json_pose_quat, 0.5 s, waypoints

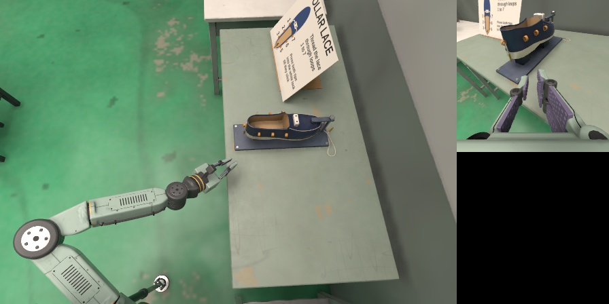R 764 168 101, 90 -12 -42, -17 -98 -8, 16. Base. Camera 532 -35 1024, 27 24 -93, 67 -74 0
{"arm": {"position": [0.764, 0.168, 0.101], "rotation": [0.013, 0.838, -0.093, 0.538], "gripper": 0.016}, "base": [0.000, 0.000, 0.000]}

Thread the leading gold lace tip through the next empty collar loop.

{"arm": {"position": [0.846, 0.250, 0.094], "rotation": [0.183, 0.760, -0.175, 0.598]}}
